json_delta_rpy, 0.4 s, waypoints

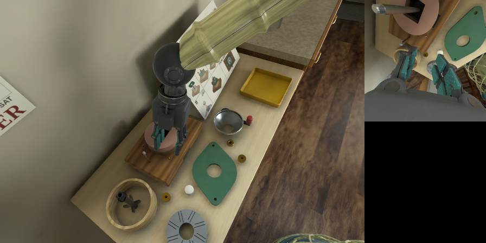R 757 20 194, 3 30 -95, -94 -31 -13, 46. Camera 526 183 675, 41 -41 -82, -80 -58 -12

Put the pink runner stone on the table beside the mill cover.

{"arm": {"position": {"x": 40.9, "y": -40.1, "z": -49.4}, "rotation": {"roll": 6.2, "pitch": 4.0, "yaw": -10.3}}}
